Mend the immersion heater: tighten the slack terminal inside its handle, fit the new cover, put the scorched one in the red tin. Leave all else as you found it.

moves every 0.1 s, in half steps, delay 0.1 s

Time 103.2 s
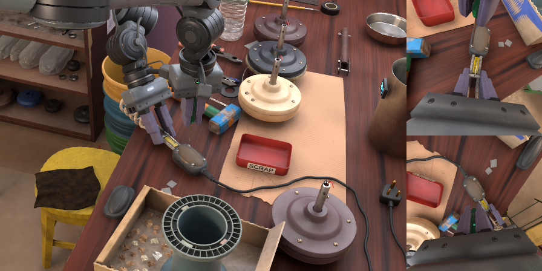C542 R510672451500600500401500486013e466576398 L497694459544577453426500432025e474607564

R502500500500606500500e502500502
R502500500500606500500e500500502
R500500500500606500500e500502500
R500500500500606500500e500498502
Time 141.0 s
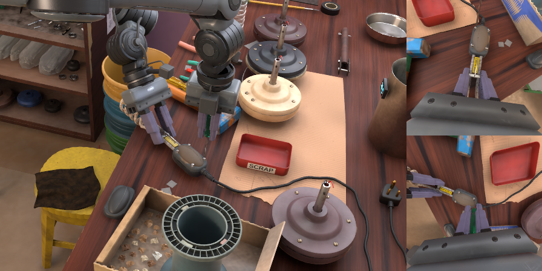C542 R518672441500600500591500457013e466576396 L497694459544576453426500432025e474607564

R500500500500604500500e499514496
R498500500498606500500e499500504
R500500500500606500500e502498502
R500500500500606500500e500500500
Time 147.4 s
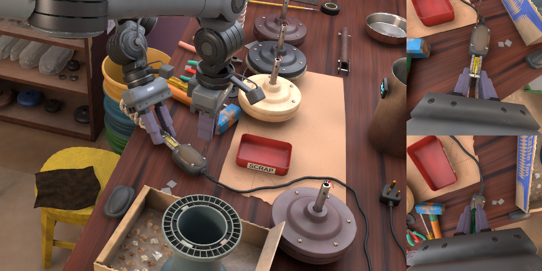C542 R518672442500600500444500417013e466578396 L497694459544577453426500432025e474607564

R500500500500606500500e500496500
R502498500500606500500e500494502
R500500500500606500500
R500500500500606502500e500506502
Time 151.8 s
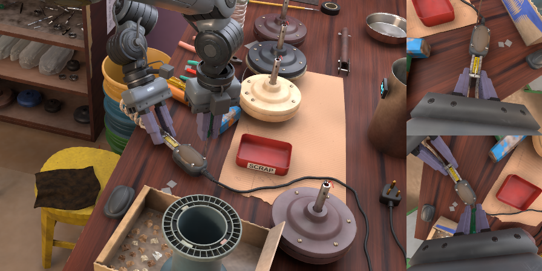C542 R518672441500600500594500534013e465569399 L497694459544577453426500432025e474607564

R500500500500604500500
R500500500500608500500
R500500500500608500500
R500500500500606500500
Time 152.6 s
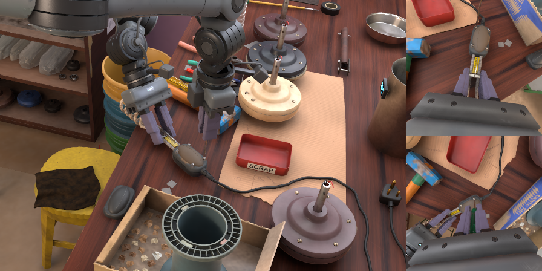C542 R518671441500600500519500402013e466578396 L497694459544577453426500432025e474607564

R500500500500608500500e502498500
R500500500500608500500e502494502
R500500502500606500500e502498502
R502500502500606500500e502504502
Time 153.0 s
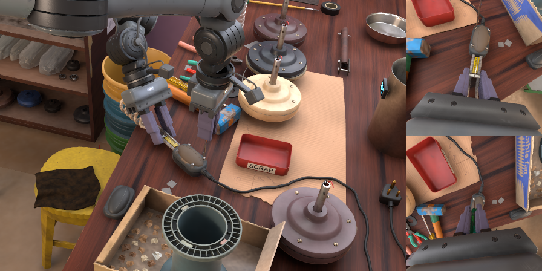C542 R518671442500600500449500414013e466577396 L497694459544577453426500432025e474606564

R500500500500608500500e502502500
R500498500500608500500e502498500
R500500500500608500500e500498500
R500502500500600500500e502498502
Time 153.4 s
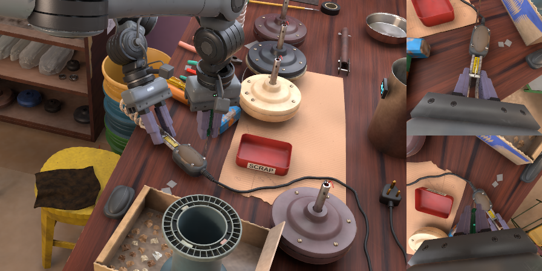C542 R518672442500600500401500490013e466578396 L497694459544576453426500432025e474607564

R502506500500562500500
R500512500500514502500
R500508500500458500500
R498506500500412500500
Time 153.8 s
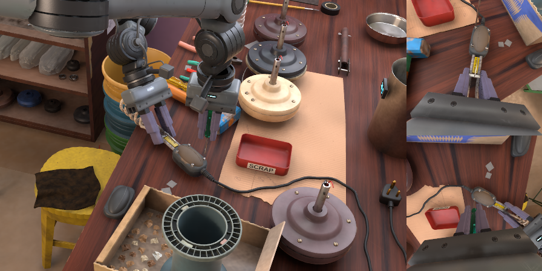C542 R518672442500600500400500503013e466577397 L497694459543577453426500432025e474607564

R498506498500394500500
R498506498500390500500
R498506498498390500500
R498506498498390500500
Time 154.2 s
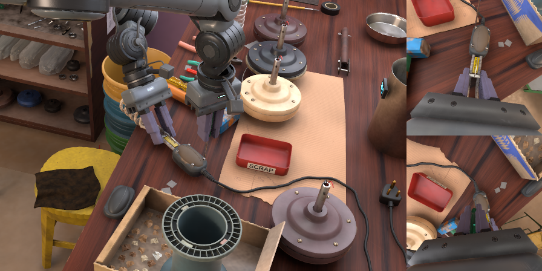C542 R518672442500600501429500430013e466572398 L497694459544577453426500432025e474607564

R498506498500388500500
R498506498500388500500e500494502
R498506498498390498500e500504502
R497506496498390498500e500504500
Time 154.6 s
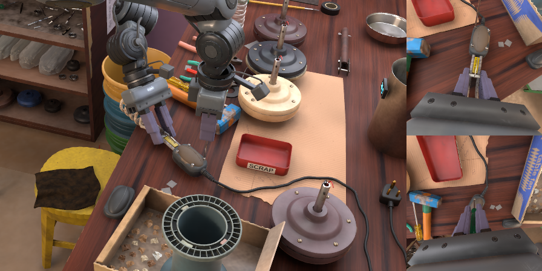C542 R518672442500600501494501400013e466569399 L497694459543577453426500432025e474607564

R497506496498388500500e500504502
R499506496498390500500e500504502
R500508498500390500500e500498502
R499508496500390500500e500500502
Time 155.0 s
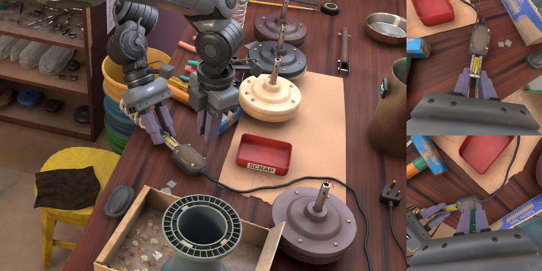C542 R518672442500600501576501436013e465569400 L497694459543577453426500432025e474607564

R500508498498390498500e502506498
R500508498498390498500e500508502
R500508498500390500500e500502502
R500508498500396500500e499492506
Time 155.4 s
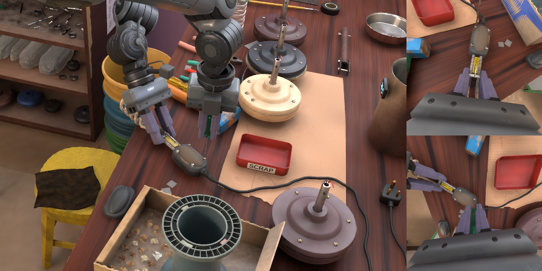C542 R518672442500600500600500503013e466569400 L497694459543577453426500432025e474607564

R500508498500436498500e499494506
R500508498498478498500e500500502
hold
hold
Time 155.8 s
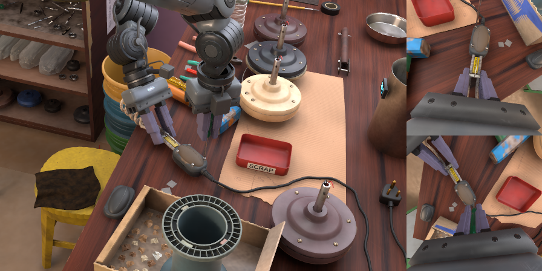C542 R518672442500600500592500540013e465568401 L497694459543577453426500432025e474607564

R499486496 L500500500500500500520
R501464492500502498500
R501452478499516494500
R501456460498532488500 L500496498
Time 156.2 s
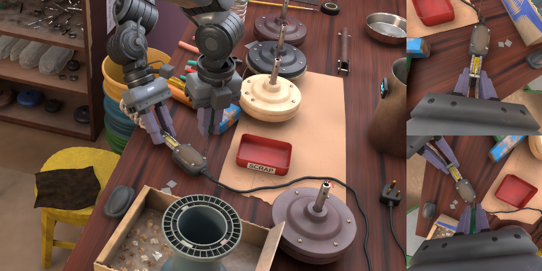C542 R518667440501600500593499538013e465565399 L497694459544576452426500432032e474607564

R499460444500546484500 L500478498
R500462436502554482500 L500458498500498502471
R501462433501556480500 L501448496503494508500
R499464434503554479500 L505446489504488516500
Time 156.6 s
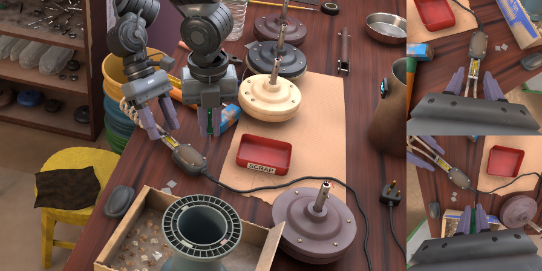C542 R518658428514599497599486502013e462558384 L497687459543577453427499431045e474605565

R499464434505552479500 L506466481508476529500
R499466434508552481500 L509488475511466541500e557480410
R502464435509552479500 L512494468516456548500
R501464433511552478500 L512494468523446551500
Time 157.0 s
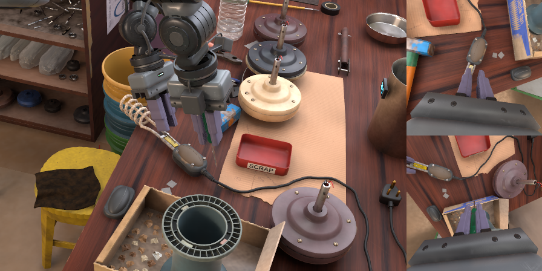C542 R518650413528596493588472462013e457554368 L498681454531589466444488418016e482600554

R499464432513552478500 L508494469526444547500e543476365
R499462432515552476500 L506494467528446543500e535452366
R499462434519552475500 L505500473524456533500e523446384
R499464434521550475500 L506508481521466521500e510460408
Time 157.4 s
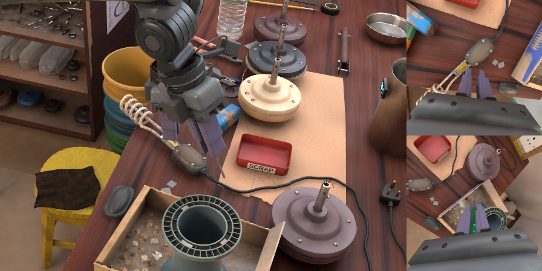C542 R518640396543590489555465424013e446552349 L501680447505600494489495401016e492590521

R499468434523548475500 L501522492514480512500e503476443
R499470434525548475500 L500530498e501484474
R499476428527550472500 L500522502e500494488
R500482421530554470500
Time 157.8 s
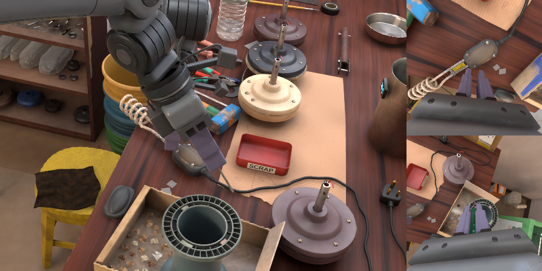C542 R518634383554583487521472406013e437553339 L501685446500600500498500400016e493587513

R498490426530550470500
R498494436529542472500
R500498452523530479500
R500498466514520486500
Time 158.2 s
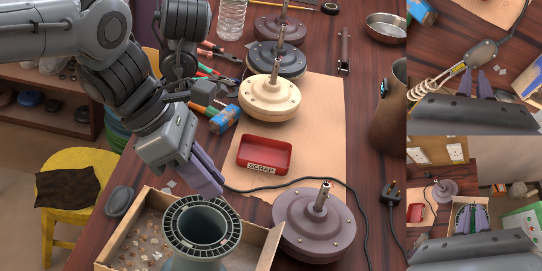C542 R517632367566573483482494402013e424560327 L501685446500600500497500400016e493587512

R500498484507510493500
Re496496499
hold
R500500500500500500500
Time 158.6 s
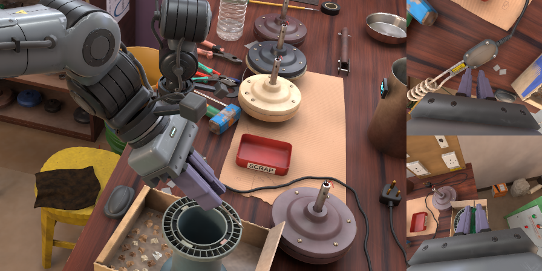C542 R517632364569571483475500403013e419561324 L501685446500600500497500400016e493587512

hold
hold
L502508500
L502516500
L500518500
